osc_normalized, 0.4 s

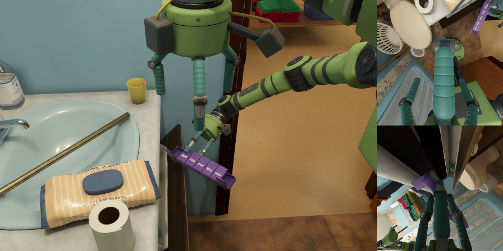R 468 -401 724, 64 71 -29, -19 -21 -96, 35. L 476 -32 1176, 0 0 -100, 0 -100 0, 102. Camera 506 348 1439, -4 -78 -62, -100 6 -1

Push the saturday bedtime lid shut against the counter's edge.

[0.094, 0.095, -0.004, 0.002, -0.014, 0.002, 1.00, 0.000, -0.001, 0.000, 0.000, 0.000, 0.000, -1.00]
